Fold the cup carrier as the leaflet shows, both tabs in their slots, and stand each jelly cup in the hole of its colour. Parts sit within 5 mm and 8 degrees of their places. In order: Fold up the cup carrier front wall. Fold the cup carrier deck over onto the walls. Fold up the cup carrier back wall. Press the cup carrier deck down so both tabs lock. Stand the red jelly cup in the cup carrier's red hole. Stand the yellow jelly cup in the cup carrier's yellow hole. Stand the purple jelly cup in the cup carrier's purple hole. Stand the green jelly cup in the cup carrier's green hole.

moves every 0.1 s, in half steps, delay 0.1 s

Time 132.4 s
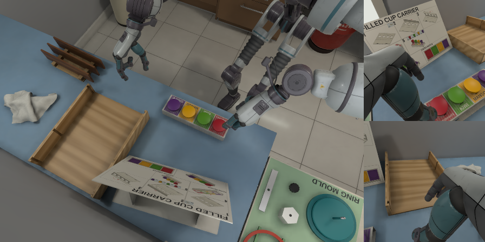C566 R455697391520592466414500449046t521512653i521603655m509554593e472707523 L551692339471593523563500578046t522488653i522397655m509446593e692620313

hold
hold
hold
R500500500
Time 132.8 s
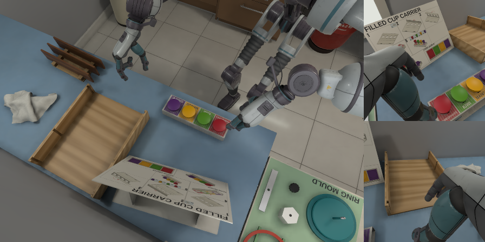C566 R454697391520592467414500449046t521512653i521603655m509554593e472707523 L552692338472593523563500578046t522488653i522397655m509446593e694620313

hold
hold
hold
hold
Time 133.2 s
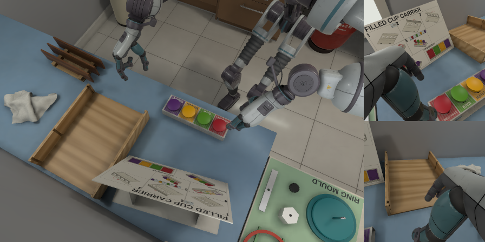C566 R454697391520592467414500449046t521512653i521603655m509554593e472707523 L552692338472593523563500578046t522488653i522397655m509446593e694620313

hold
hold
hold
hold
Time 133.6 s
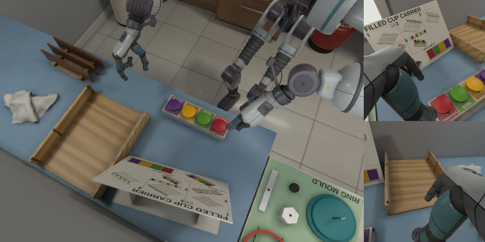C566 R454697391520592467414500449046t521512653i521603655m509554593e472707523 L552692338472593523563500578046t522488653i522397655m509446593e694620313

done
